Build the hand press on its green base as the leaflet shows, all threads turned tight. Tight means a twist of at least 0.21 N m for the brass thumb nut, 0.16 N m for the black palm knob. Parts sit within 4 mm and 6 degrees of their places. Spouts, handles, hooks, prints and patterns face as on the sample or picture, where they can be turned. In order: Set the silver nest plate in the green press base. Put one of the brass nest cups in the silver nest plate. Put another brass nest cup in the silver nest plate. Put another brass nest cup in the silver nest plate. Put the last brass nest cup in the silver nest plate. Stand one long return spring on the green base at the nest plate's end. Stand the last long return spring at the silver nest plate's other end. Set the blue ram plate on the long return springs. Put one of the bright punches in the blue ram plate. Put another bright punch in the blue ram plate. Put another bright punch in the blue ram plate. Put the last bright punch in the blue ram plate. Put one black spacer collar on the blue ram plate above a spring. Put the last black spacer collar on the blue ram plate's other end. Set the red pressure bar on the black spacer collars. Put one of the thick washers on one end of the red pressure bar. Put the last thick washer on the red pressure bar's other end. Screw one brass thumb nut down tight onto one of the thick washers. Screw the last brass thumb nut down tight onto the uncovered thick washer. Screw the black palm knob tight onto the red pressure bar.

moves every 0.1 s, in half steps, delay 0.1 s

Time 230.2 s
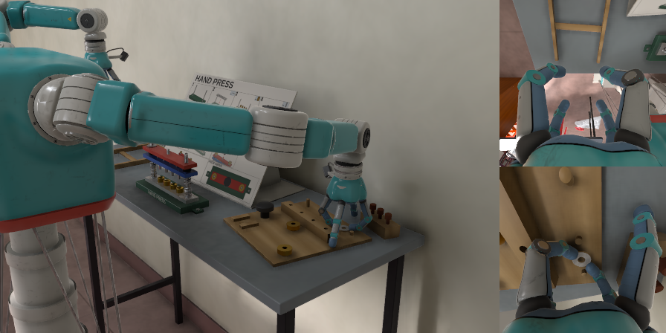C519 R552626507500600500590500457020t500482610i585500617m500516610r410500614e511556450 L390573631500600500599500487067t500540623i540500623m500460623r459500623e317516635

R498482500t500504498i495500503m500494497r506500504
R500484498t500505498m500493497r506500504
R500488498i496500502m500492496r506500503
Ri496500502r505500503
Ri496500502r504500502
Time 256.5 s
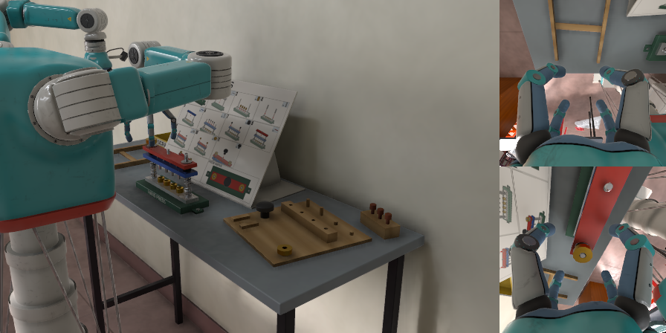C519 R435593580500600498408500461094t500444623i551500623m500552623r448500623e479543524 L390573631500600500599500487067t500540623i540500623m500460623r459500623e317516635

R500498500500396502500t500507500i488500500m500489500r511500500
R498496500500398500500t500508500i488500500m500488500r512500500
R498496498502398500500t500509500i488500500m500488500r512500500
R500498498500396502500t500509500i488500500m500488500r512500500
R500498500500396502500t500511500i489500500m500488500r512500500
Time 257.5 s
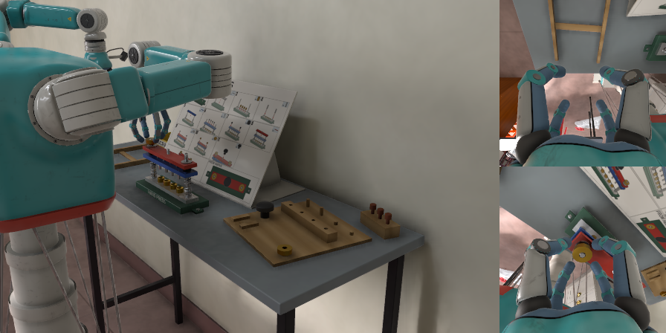C519 R435593581500600499571499430043t500469623i525500623m500525623r475500623e479542524 L390573631500600500599500487067t500540623i540500623m500460623r459500623e317516635

R500498498500398502500t500508498i493500497m500493497r507500497
R500498500500396502500t500501501i505500502m500505502r495500502
R498498500500396500500t500500501i501500500m500501500r500500501
R498496498500396500500t500502500i495500499m500495499r505500499
R498496498500398502500t500501501i504500501m500504501r497500501
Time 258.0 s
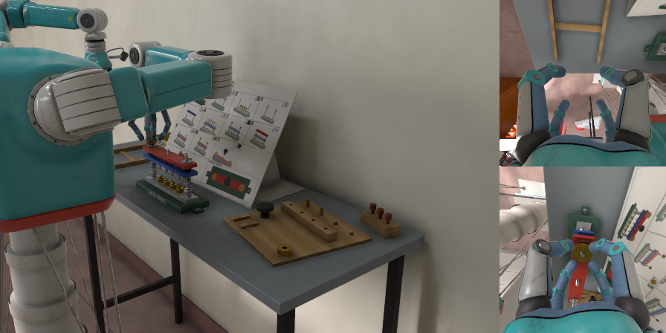C519 R435593580500600499595500530034t500474623i521500622m500521622r479500622e479542524 L390573631500600500599500487067t500540623i540500623m500460623r459500623e317516635

R500496500500398502500
R500498500500396502500
R500498498500396500500m500503501
R498498498500398500500
R498498498500398500500r499500500
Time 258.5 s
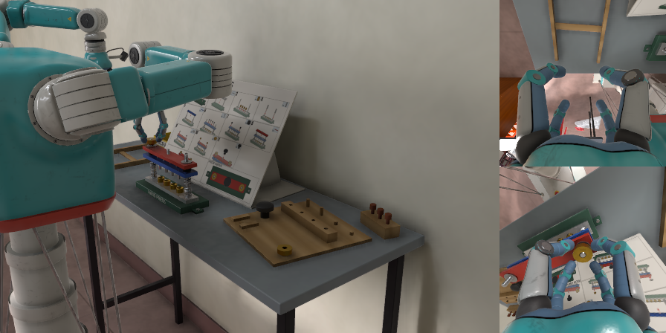C519 R435593580500600499537501593038t500474624i525500623m500525623r475500623e480542524 L390573631500600500599500487067t500540623i540500623m500460623r459500623e317516635

R498498498500396502500e500508500
R500496500500396502500
R500498500500404500500t500505500i496500500m500495500r504500500
R500508498500440500500t500506500i490500500r505500500
R498514498t500506500i493500500m500494500r505500500
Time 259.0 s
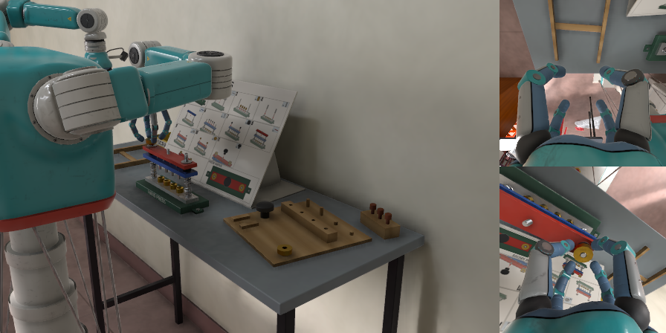C519 R435594580500600499447501585032t500478624i523500623m500523623r477500623e480543524 L390573631500600500599500487067t500540623i540500623m500460623r459500623e317515635

Rt500506500i495500500m500494500r505500500
R500500500500508500500t500503500i500500499m500497500r505500500
R500498500500544500500t500504498i494500498m500494498r505500498
R500500500500582498500t500510495i485500493m500486493r513500494
R500498498500600498500t500511494i483500492m500485492r513500493
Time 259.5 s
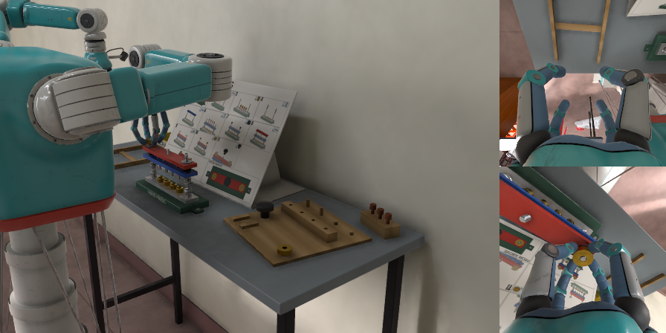C519 R435595581500600499475501597025t500481623i519500623m500519623r481500623e480544524 L390573631500600500599500487067t500540623i540500623m500460623r459500623e317515635

R500498498500604498500
R500498500500604500500i483500492m500485492r513500493e498508502
R500496500500602498500
R500496500502602498500t500511495
R500496500502604498500t500512494i482500491m501484492r514500493
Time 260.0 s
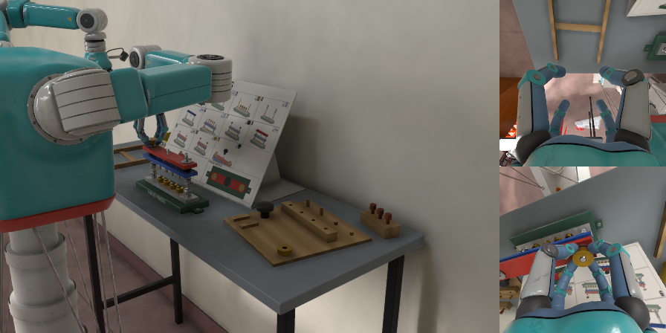C519 R435595580500600498559501581024t500482623i519500623m500519623r482500622e479544524 L390573631500600500599500487067t500540623i540500623m500460623r459500623e317516635

R500496500500604498500t500513493i480500490m501482491r517500491
R500496500500604498500t500515492i478500488m501480489r519500490
R500496500500604498500i477500488m501479489r520500489e502508498
R502496498500604500500t500515492m501479489
R502496498500604498500i478500488m501479489
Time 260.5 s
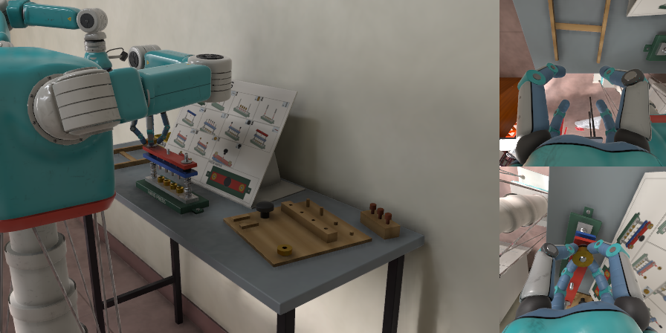C519 R435595581500600498600500495023t500482623i518500623m500519622r482500622e480545524 L390573631500600500599500487067t500540623i540500623m500460623r459500623e317516635

R500496498500604498500
R500496498500602498500
R502496498500602498500
R500496498500604498500m501479488
R500496498500604498500m501479488
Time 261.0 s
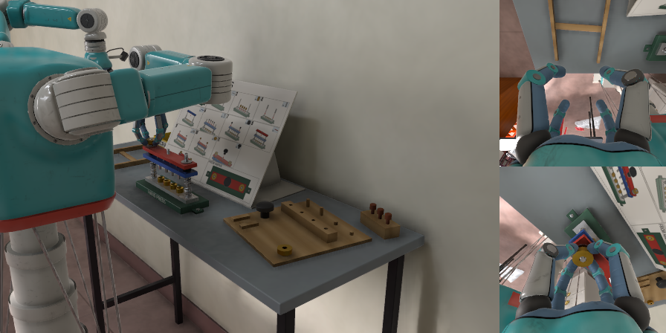C519 R435595581500600499552499414023t500482623i518500623m500518623r482500622e480545524 L390573631500600500599500487067t500540623i540500623m500460623r459500623e317516635

R500496498500604498500m501479488e502506498
R500494498500604498500t500514493i480500490m501481490r518500491
R500494498500602498500t500515492i478500488m501479488r520500489
R500496498500602498500m502479488
R500496498500604500500m502479488
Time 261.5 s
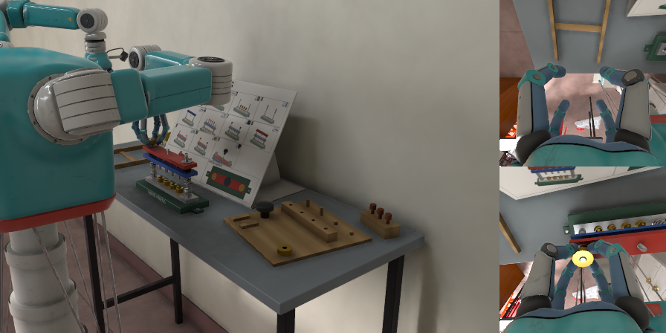C519 R435595581500600499457499409023t500482623i518500623m500519623r482500622e479546524 L390573631500600500599500487067t500540623i540500623m500460623r459500623e317516635

R500494498500604500500m502479488
R500494498500604498500t500510495i484499493m502485493r514499494e496508503
R500494498500604498500t500511495i483499492m502484492r515499493
R500494498500604500500i484499492m502485493r514499493
R500496498500602500500i484499492m502485492r514499493
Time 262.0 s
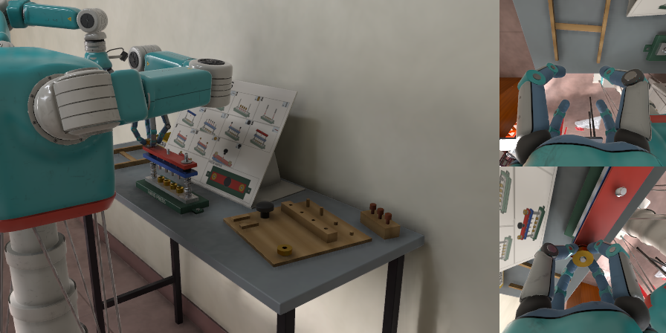C519 R435595581500600499400500496023t500482623i518500623m500519623r482500623e479547524 L390573631500600500599500487067t500540623i540500623m500460623r459500623e317516635

R500496498500602498500i484499492m502485492r514499493
R500494498500596498500i484499492m502484492r514499493
R500494498500560500500i484499492m502484492r514499493
Rm502484492r514499493
R500494498500504500500i482499491m502483491r515499492
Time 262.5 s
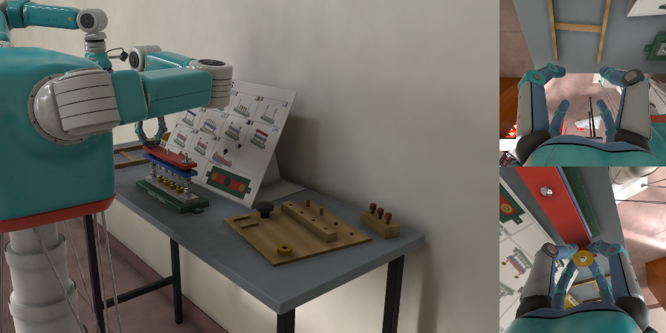C519 R435595580500600499418501557023t500482623i518500623m500519623r482500622e479547524 L390573631500600500599500487067t500540623i540500623m500460623r459500623e317516635

Rt500513493i480499489m502481490r517499491
Rt500514493i478499488m502479489r519499490
Rt500511494i482500491m502483491r515500492
Rt500504499i494500498m501494498r505500498
Rt500499500i501500500m500501500r499500500
Rt500498500i502500500m500502500r498500500
Rt500497500i503500500m500503500r497500500
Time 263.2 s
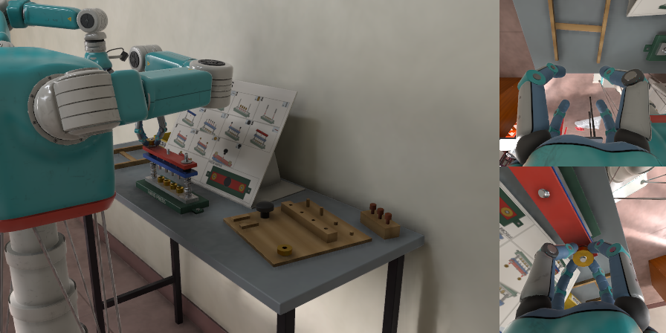C519 R435595580500600499418501558027t500481623i520500623m500521623r480500623e479547524 L390573631500600500599500487067t500540623i540500623m500460623r459500623e317516635

Rt500496500i504500500m500504500r496500500
R498498500t500495500i505500500m500504500r495500500
Rt500496500
Ri502500500
hold
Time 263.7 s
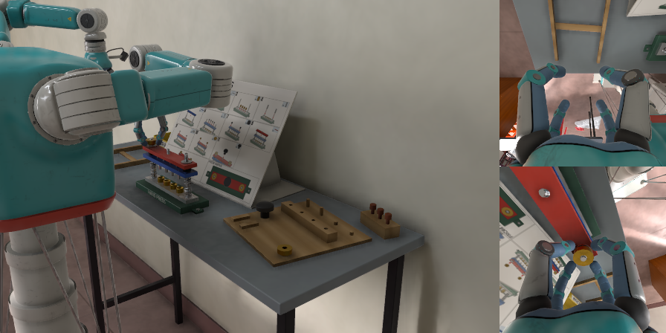C519 R435595581500600499418501558037t500475623i525500623m500526623r475500623e479547524 L390573631500600500599500487067t500540623i540500623m500460623r459500623e317516635

R498498498500492500500
R498498498500456500500
R500498498500418500500
R500498498500400502500
R500496498500398502500
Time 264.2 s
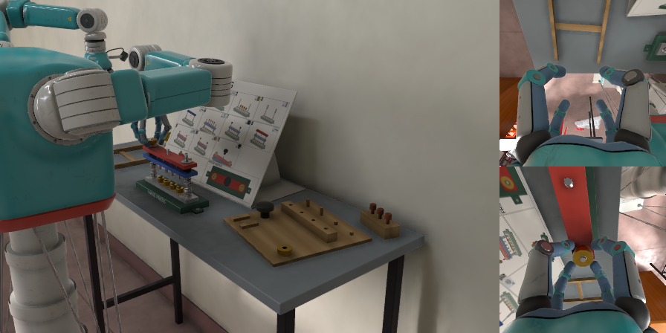C519 R435595580500600499400500509038t500475623i525500623m500526623r474500623e479546524 L390573631500600500599500487067t500540623i540500623m500460623r459500623e317516635

R498496500500398502500
R498498500500396500500
R500498498500396500500
R500498498500396502500
R500498498500396502500
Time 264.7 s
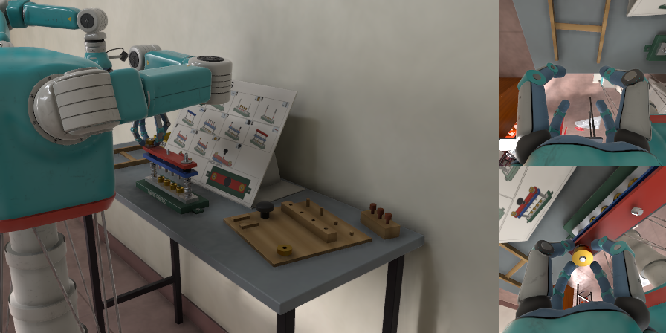C519 R435595580500600498437499422038t500475623i525500623m500526623r474500623e479545524 L390573631500600500599500487067t500540623i540500623m500460623r459500623e317516635

R498498498500398502500
R498496500500398502500e502506498
R500496500502396500500
R500498498500396500500
R500498498500398502500
